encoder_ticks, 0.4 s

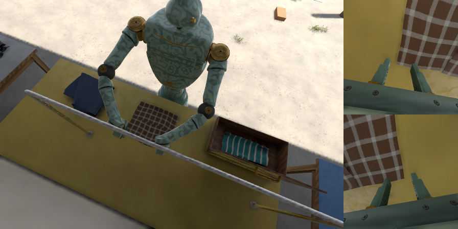R joints 81 17 -95 57 111 -89 -24, 573 -147 53, -4 1 -100, 100 1 -4, 46. L joints 75 14 -82 53 102 -97 -20, 575 129 49, -4 1 -100, -100 -1 4, 46. Torso joints 352. Base. Camera 764 196 1073, -39 -9 -92, -36 93 6
2966,2245,963,2692,3308,1033,1780,46,2896,2203,1110,2653,3212,939,1818,46,352,0,0,2048

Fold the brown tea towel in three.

2941,2231,964,2659,3287,1056,1755,46,2877,2184,1111,2614,3189,968,1788,46,352,0,0,2048
